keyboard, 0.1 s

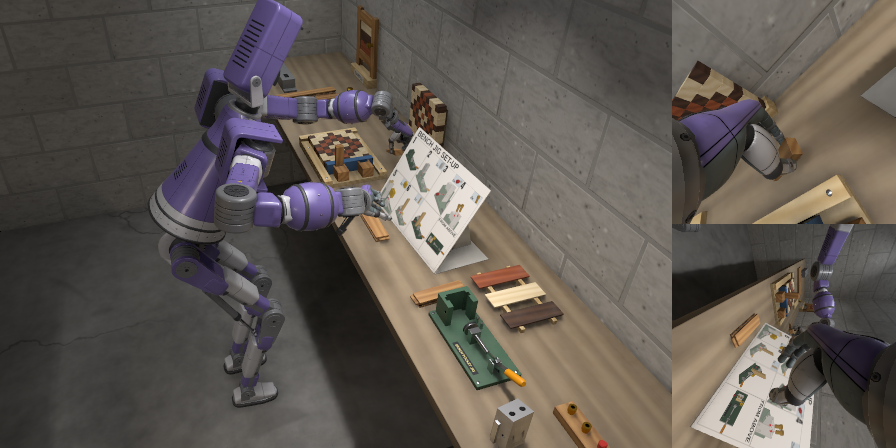R 136 939 1335, 74 61 27, -34 0 94, 43, tips 15 18 125, 24 76 126, 6 76 125, -10 41 66. L 233 1051 1893, -16 98 13, -94 -11 -32, 13, tips 15 -26 124, 15 -64 125, 6 -44 64, -10 -42 57. Base. Camera 1966, 0 59 81, 100 0 0

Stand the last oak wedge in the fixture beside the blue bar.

L> r5 w1 k4 q1 l1 x13
